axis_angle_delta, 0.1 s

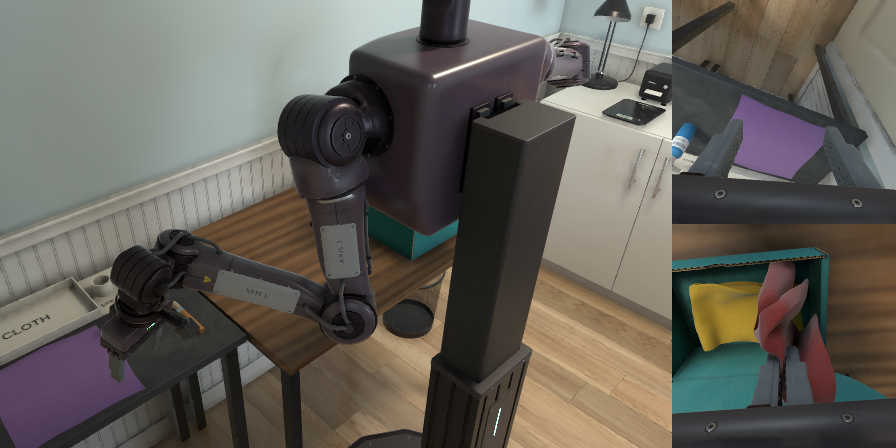R 366 -338 961, 16 0 -99, 1 100 0, 3. L 235 502 989, 27 10 -96, -35 94 -1, 72. Base. Camera -505 721 1720, 62 -56 -55, -67 -74 0

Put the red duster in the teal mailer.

right position: -0.3 -0.1 0.1; rotation: 0.03 -1.00 0.00 7.5; gripper: 0.0
left position: -0.1 0.0 0.0
base: 0.0 0.0 0.0
